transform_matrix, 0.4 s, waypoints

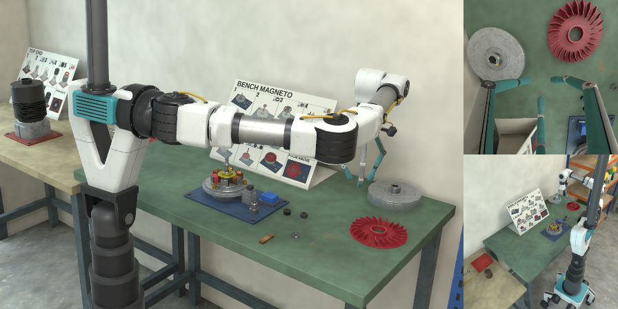R 492 -539 95, 0 0 -100, -77 64 0, 50, tips 0 -32 199, 27 15 199, -27 16 199. Base. Camera -994 -1008 791, 79 48 -38, 53 -85 1
matrix: -0.639 -0.769 0.003 0.492 -0.769 0.639 0.002 -0.539 -0.004 -0.001 -1.000 0.095; gripper: 0.050; thumb: 0.000 -0.032 0.199; index: 0.027 0.015 0.199; middle: -0.027 0.016 0.199
base: 0.000 0.000 0.000

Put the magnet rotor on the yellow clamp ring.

matrix: -0.638 -0.770 -0.001 0.584 -0.770 0.638 -0.003 -0.600 0.003 -0.001 -1.000 0.086; gripper: 0.100; thumb: 0.000 -0.059 0.199; index: 0.051 0.030 0.199; middle: -0.051 0.030 0.199
